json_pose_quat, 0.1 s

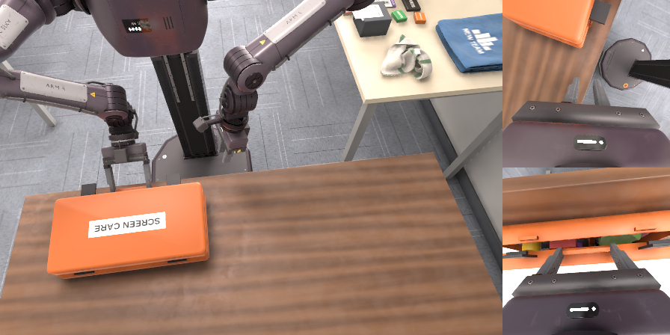R 428 -128 85, 76 1 -64, -1 100 0, 90. L 401 147 163, 6 -25 -97, -97 -26 0, 26. Base. Camera 906 173 939, -50 4 -86, 12 99 -2
{"right": {"position": [0.428, -0.128, 0.085], "rotation": [0.422, -0.004, 0.907, 0.002], "gripper": 0.090}, "left": {"position": [0.401, 0.147, 0.163], "rotation": [0.078, 0.786, -0.605, 0.101], "gripper": 0.026}, "base": [0.000, 0.000, 0.000]}

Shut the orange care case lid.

{"right": {"position": [0.425, -0.129, 0.081], "rotation": [0.420, -0.001, 0.908, 0.000], "gripper": 0.085}, "left": {"position": [0.401, 0.146, 0.163]}}
